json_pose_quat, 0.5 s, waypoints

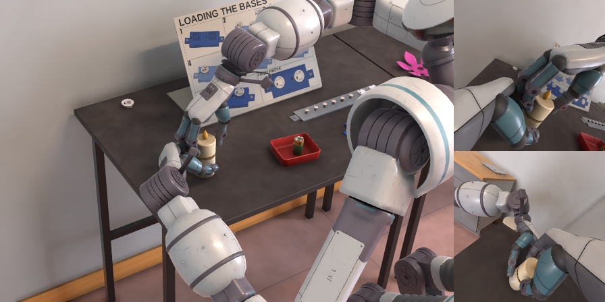R 555 328 90, 0 -1 -100, 12 99 -1, 45, tips 21 24 153, 30 90 155, 5 91 155. L 557 333 36, 0 -87 -49, -100 0 1, 47, tips 22 -26 153, 30 -92 155, 6 -94 155. Camera -585 1274 1214, 59 -53 -61, -64 -76 4
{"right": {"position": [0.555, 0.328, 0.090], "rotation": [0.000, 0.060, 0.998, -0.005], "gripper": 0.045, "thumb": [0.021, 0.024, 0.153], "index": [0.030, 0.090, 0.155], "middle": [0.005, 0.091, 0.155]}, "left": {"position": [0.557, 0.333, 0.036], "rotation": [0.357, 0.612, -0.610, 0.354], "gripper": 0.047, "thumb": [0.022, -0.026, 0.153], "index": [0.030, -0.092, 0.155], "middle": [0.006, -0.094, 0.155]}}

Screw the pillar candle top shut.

{"right": {"position": [0.555, 0.329, 0.089], "rotation": [0.002, 0.437, 0.899, -0.005], "gripper": 0.030, "thumb": [0.023, 0.031, 0.152], "index": [0.030, 0.084, 0.154], "middle": [0.006, 0.085, 0.154]}, "left": {"position": [0.558, 0.333, 0.036], "rotation": [0.357, 0.613, -0.611, 0.351], "gripper": 0.033, "thumb": [0.025, -0.054, 0.146], "index": [0.029, -0.075, 0.151], "middle": [0.006, -0.086, 0.153]}}
